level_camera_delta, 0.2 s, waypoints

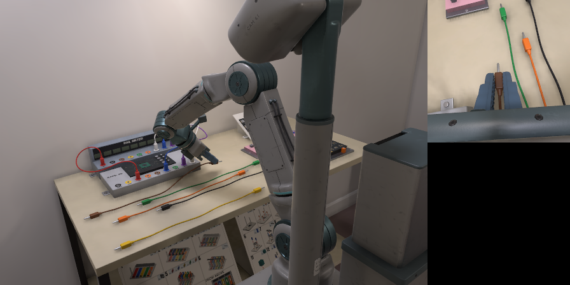R -27 512 1074, 60 72 35, 45 7 -89, 11. Base. Camera 570, -2 39 92, 100 5 0

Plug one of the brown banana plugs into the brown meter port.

R476472503501511515489
